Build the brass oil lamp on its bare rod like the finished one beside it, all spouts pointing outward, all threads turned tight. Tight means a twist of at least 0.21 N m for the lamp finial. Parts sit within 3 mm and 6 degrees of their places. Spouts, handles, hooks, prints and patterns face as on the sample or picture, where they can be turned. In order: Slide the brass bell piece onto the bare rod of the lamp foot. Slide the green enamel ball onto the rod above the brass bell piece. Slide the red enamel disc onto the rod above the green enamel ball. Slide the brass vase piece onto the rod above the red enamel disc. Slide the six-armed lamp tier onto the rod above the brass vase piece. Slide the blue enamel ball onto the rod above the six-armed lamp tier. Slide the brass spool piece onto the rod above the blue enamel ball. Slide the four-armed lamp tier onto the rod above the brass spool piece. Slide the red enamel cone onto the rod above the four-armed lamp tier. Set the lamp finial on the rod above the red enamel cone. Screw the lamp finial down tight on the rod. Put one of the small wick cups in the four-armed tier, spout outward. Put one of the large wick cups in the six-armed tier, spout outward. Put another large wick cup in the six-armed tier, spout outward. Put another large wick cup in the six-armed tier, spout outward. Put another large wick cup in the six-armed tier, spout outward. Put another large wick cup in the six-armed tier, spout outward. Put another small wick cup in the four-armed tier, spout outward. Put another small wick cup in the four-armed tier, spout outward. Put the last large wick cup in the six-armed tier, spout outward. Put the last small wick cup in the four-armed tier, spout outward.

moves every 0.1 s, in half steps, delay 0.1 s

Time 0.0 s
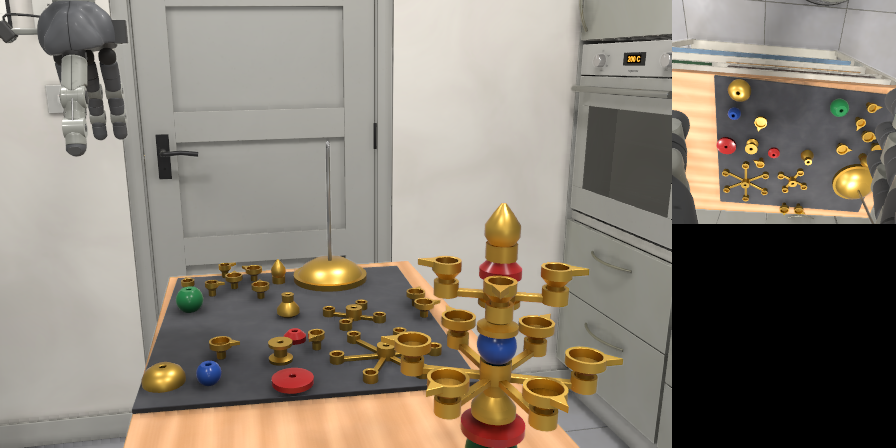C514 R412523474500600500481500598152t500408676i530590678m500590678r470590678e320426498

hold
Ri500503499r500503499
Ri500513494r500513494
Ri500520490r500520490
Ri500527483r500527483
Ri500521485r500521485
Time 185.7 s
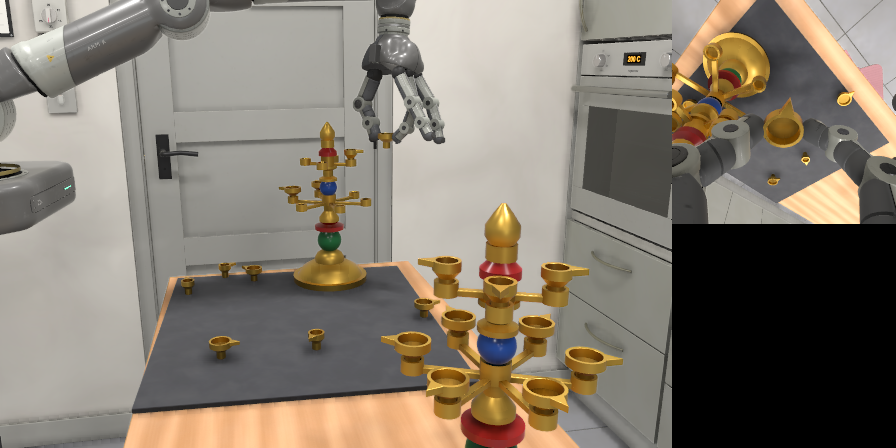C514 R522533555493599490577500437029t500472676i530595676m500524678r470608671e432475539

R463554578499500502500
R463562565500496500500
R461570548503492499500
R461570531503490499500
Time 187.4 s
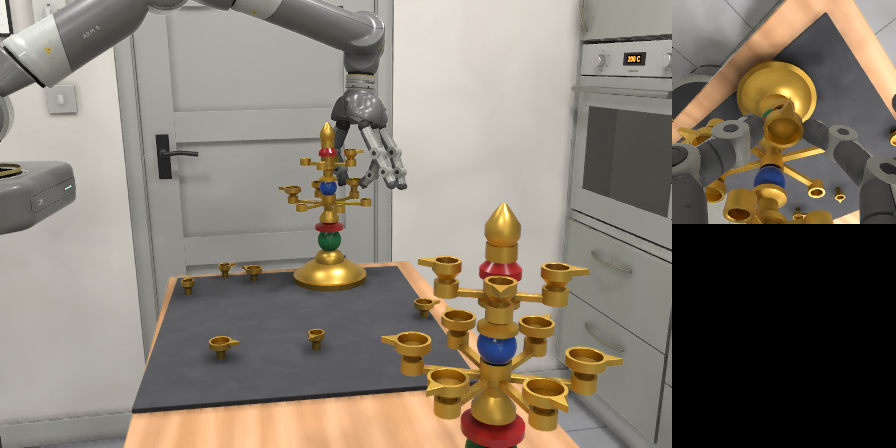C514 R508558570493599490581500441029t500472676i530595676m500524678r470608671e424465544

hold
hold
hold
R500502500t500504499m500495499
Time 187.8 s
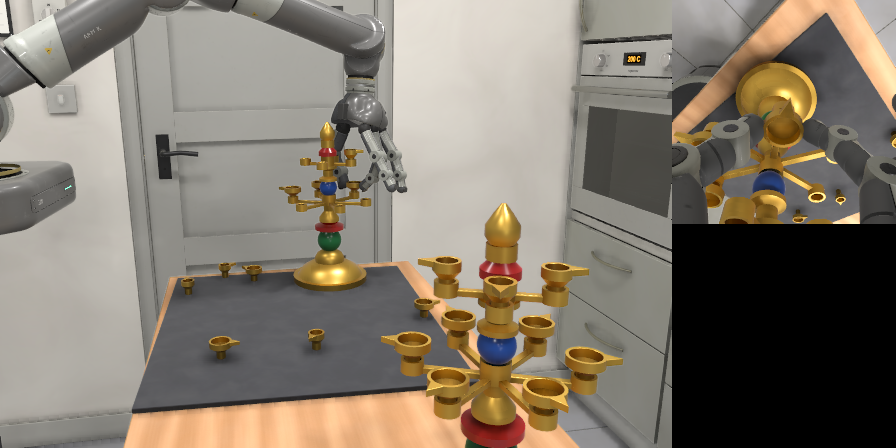C514 R508559570493599490581500441029t500472676i530595676m500524678r470608671e424465544

Rt500501500m500499500
Rt500498500m500501500
Rt500497500m500502500
Rt500496500m500503500
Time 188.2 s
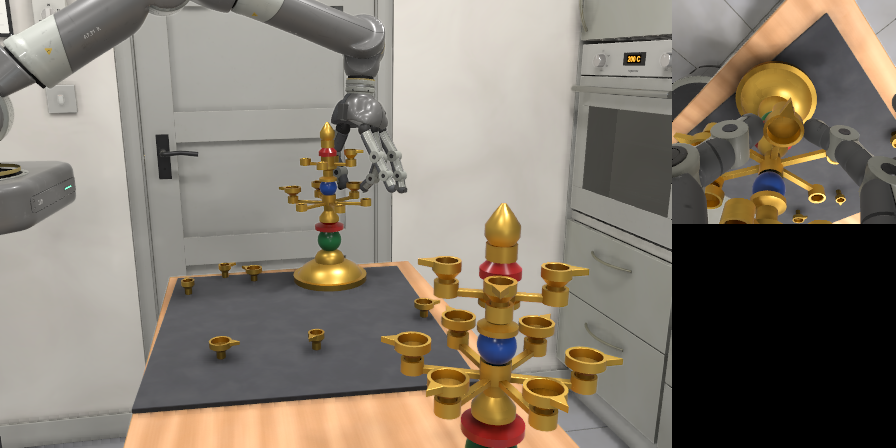C514 R508559570493599490581500441033t500470676i530595676m500526678r470608671e424465544

Rt500496500m500504500
R500498500i500509496r500505497
R502484501i500517491m500503500r500511492
R506468500500504500500t500498500i500517490m500503500
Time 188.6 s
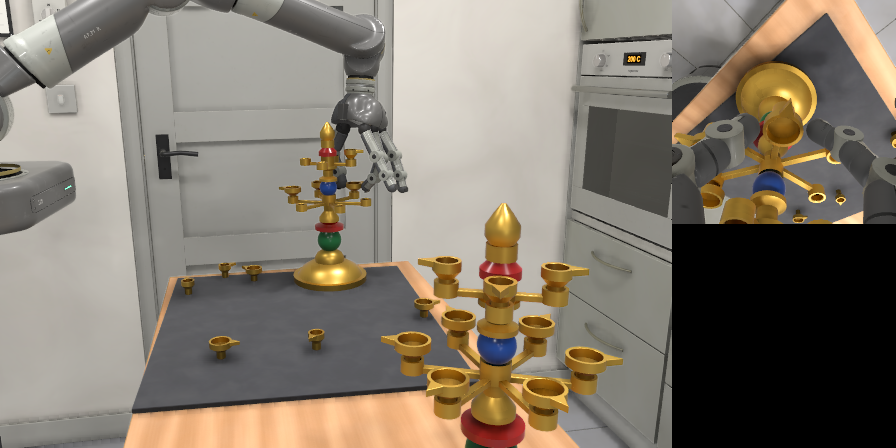C514 R508559570493599490581500441040t500467676i530600674m500530678r470609669e424465544

R529464491503520499500i500516489r500506495
R554470479503538497500i500514489r500505495
R565484451503542497500i500511492r500507494
R557494425503538497500r500507494
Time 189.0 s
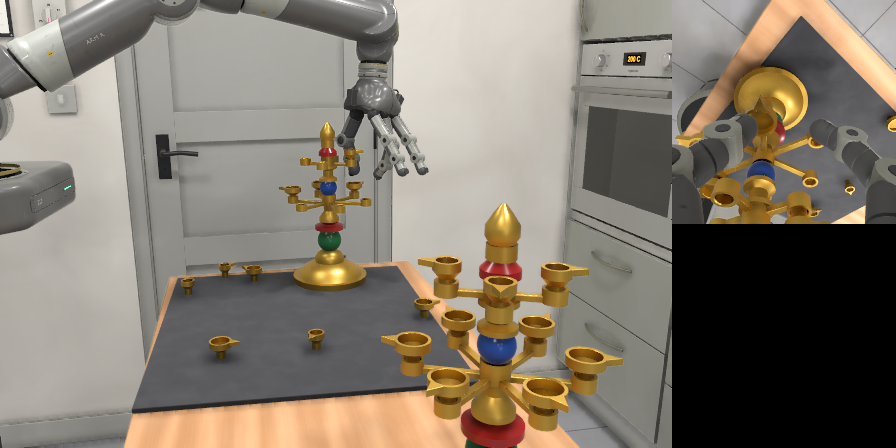C514 R517552568493599493568500427044t500466676i530620661m500532678r470618662e427470543

R546506410503530497500i500503498
R539522410504524495500r500502498
R534544419504516495500
R526558422502510494500
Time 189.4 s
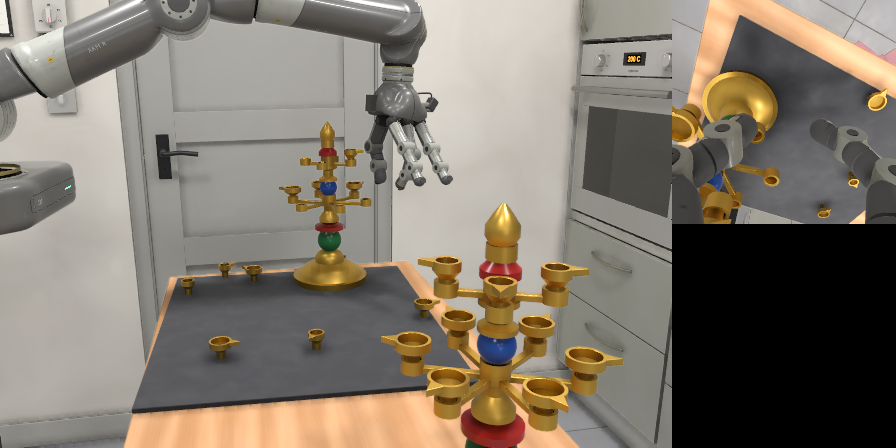C514 R527557546494600497550501413044t500465676i530624658m500532678r470624657e434477532

R522562423501510496500
R518560421501510496500i500501499
R519560420501512496500
R517558419499514496500
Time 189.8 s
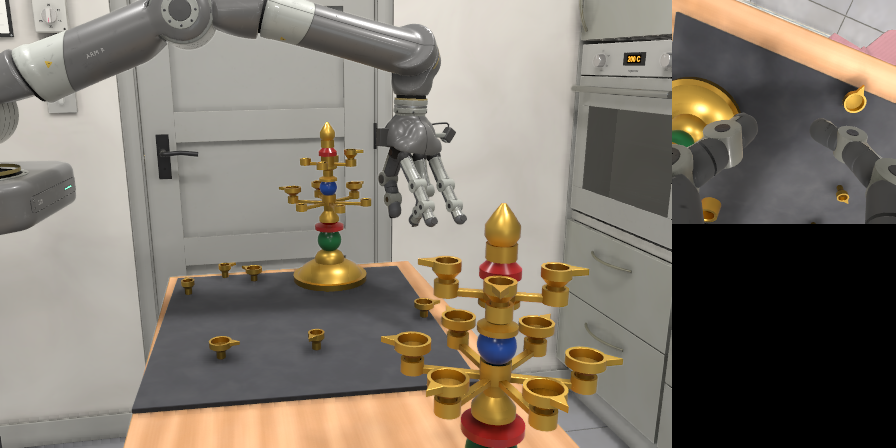C514 R532570529496600499543501410044t500465676i530624658m500532678r470625657e438482524

R516558421499516496500
R516560421501516496500
R517560425501518496500
R513560435501520496500
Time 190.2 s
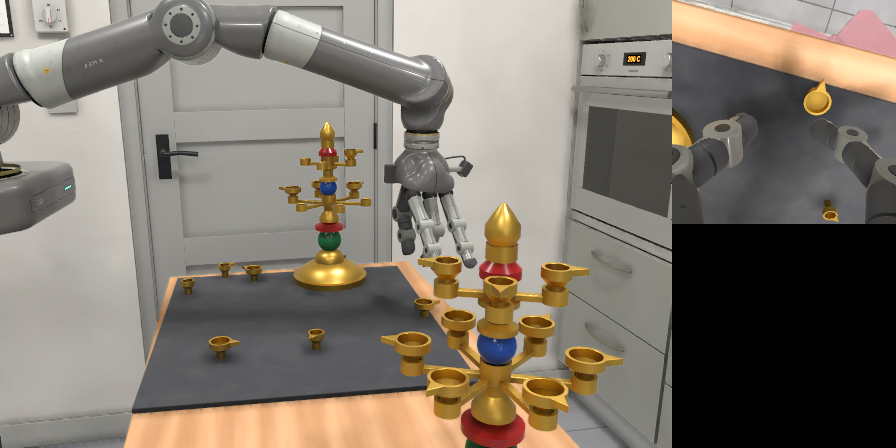C514 R535584512498600500531500405044t500465676i530623658m500532678r470625657e441489516

R509550458499518496500
R504538478499514497500
R503520492501508498500
hold
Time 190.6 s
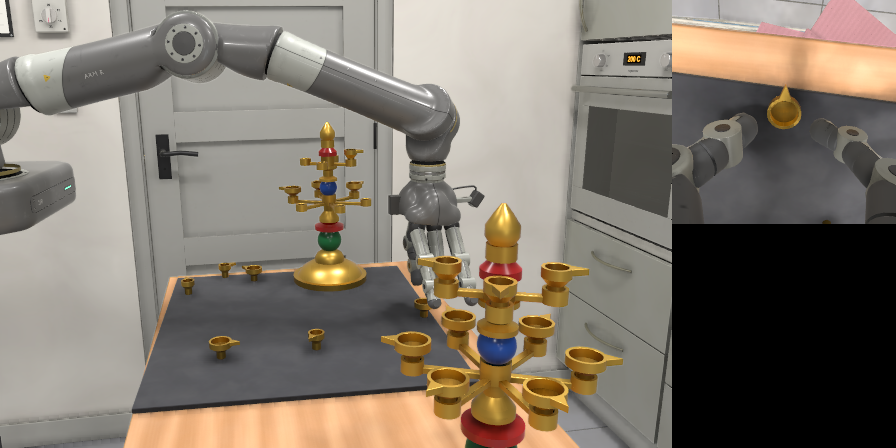C514 R537593505500600500521500402044t500465676i530623658m500532678r470625657e443495512

hold
hold
R500514500
R498530499t500505500m500495500
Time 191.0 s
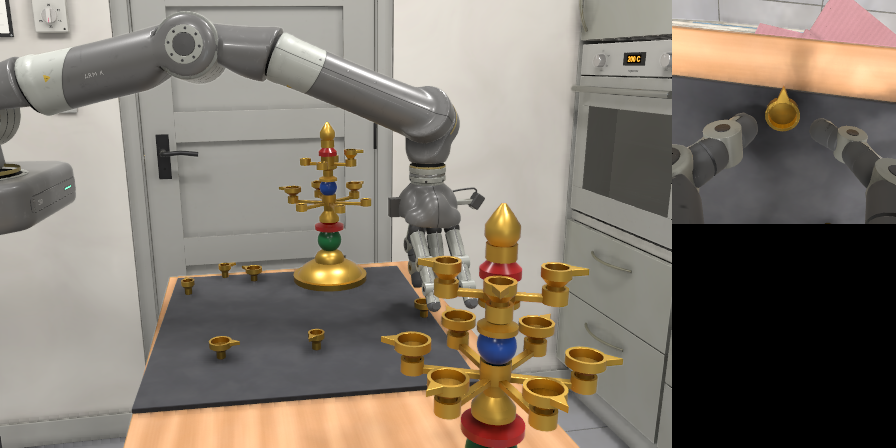C514 R537593505500600500521500402044t500465676i530623658m500532678r470625657e443495512

R498536499
R500528500t500505500m500495500
R500516500498498499500t500505500m500495500
R500504500t500505500m500495500
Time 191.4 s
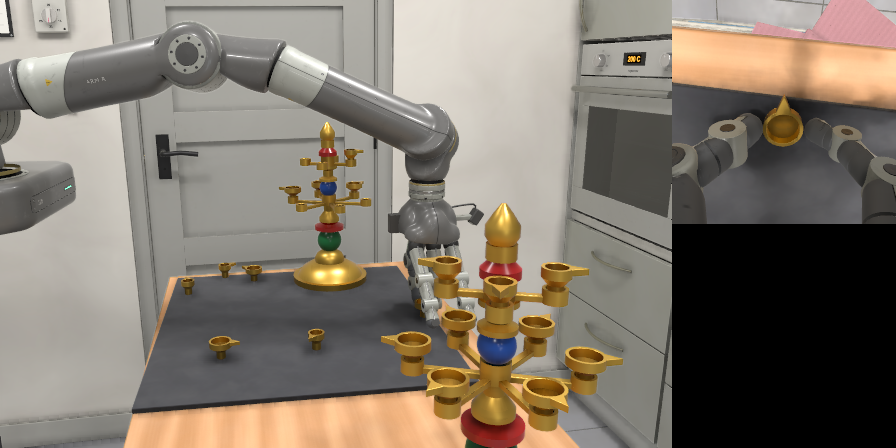C514 R537600505500600500521500402033t500471676i530623658m500527678r470625657e443498513

R499500502500500500500t500501500m500495500
R500500500t500502499i500501499m500496498r500499501
Rt500505498i500498501m500491497r500494505
R500496500t500509497i500494505m500488496r500493506
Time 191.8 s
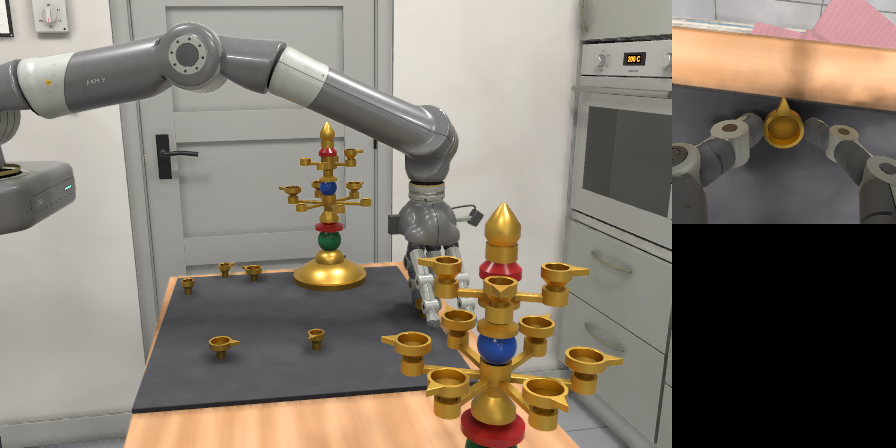C514 R537600505500600500521500402031t500471676i530623659m500525678r470624657e443498513

R499482502i500492507r500492506
R497466508500502500500i500493505r500492506
R490448526500508500500i500494504r500492506
R483436547500512500500i500495503r500492505e482438521
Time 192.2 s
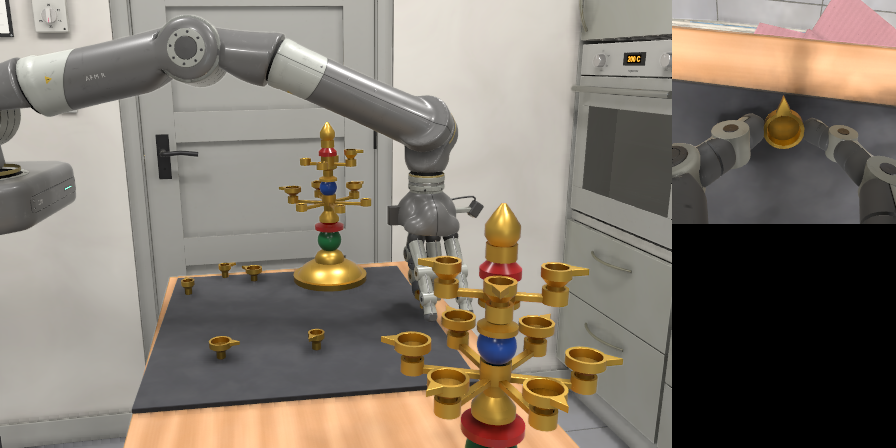C514 R536593508500600500518500402029t500472676i530611668m500525678r470613666e442493514

R477428564500512500500i500493504r500492505
R472430571500514500500i500493504r500492505
R469432572499518502500i500493504r500492505
R468432569499522502500i500494503r500492505
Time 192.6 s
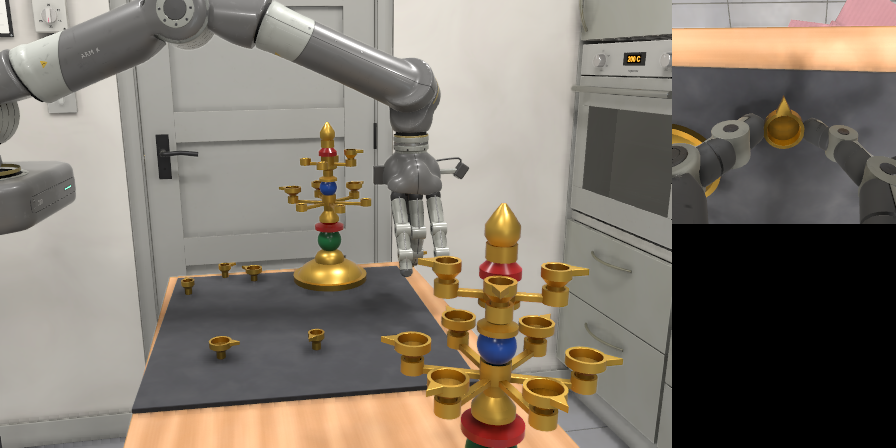C514 R530578523501600500507500400029t500472676i530603672m500525678r470603672e436477522

R468428565499524502500i500495503r500493504
R466426564499524502500
R467426567500524500500i500497501r500498501
R467432567500524500500
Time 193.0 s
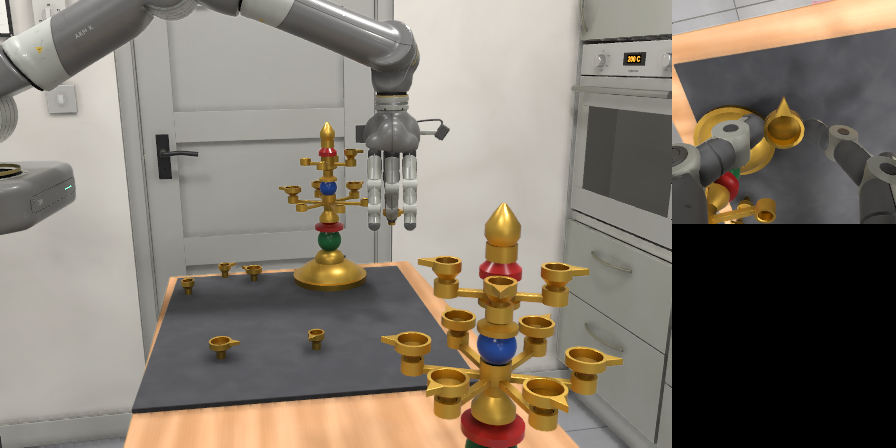C514 R523562537501600499488500401029t500472676i530598675m500525678r470597676e428465531

R466446571501520503500
R465466568501514503500i500498501r500499500
R468490548
R474508525500502500500
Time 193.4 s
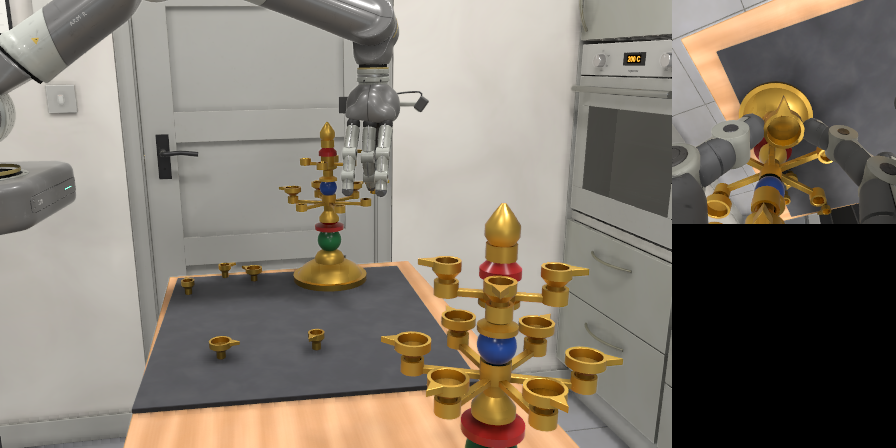C514 R516554550500600500477500403029t500472676i530596676m500525678r470596676e422459536

R485512507r500499500
hold
hold
hold
R500504500499504502500
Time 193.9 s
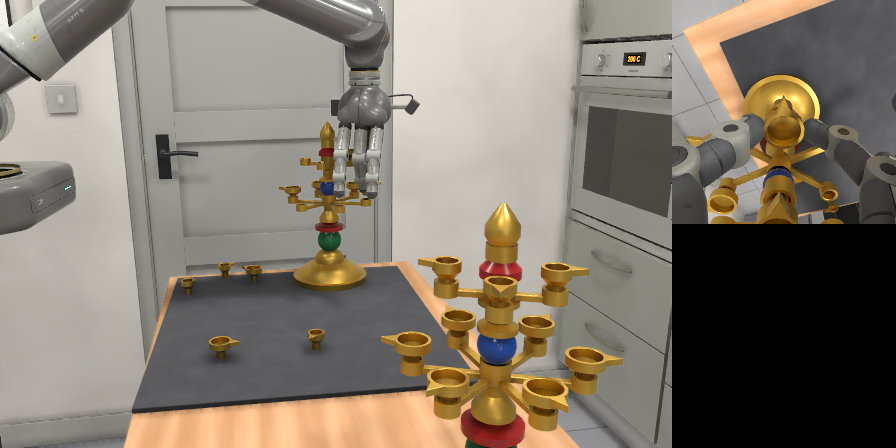C514 R513555552500600500476500403029t500472676i530595676m500525678r470595676e420457538

R502508501499508502500
R502512501500506500500
R500512500
R498512499
